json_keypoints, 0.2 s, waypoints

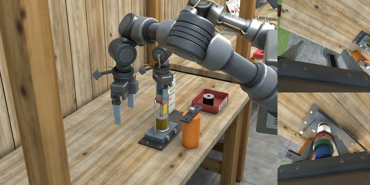R 530 -67 194, 0 0 -100, 59 -80 0, 56. L 549 333 330, 0 0 -100, 0 -100 0, 110. Base. Camera 165 1317 905, 29 -85 -43, -95 -31 -2
{"right": {"points": [529.6, -67.4, 314.3, 507.3, -36.7, 194.3, 552.5, -97.8, 194.3]}, "left": {"points": [548.9, 333.1, 450.4, 548.8, 268.1, 330.5, 548.9, 398.1, 330.4]}, "base": [0.0, 0.0, 0.000]}

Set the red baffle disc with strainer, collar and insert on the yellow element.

{"right": {"points": [529.6, -68.4, 300.1, 510.2, -41.3, 180.1, 549.9, -95.0, 180.2]}, "left": {"points": [548.7, 333.0, 450.5, 548.7, 268.0, 330.6, 548.7, 398.0, 330.5]}, "base": [0.1, 0.0, 0.000]}
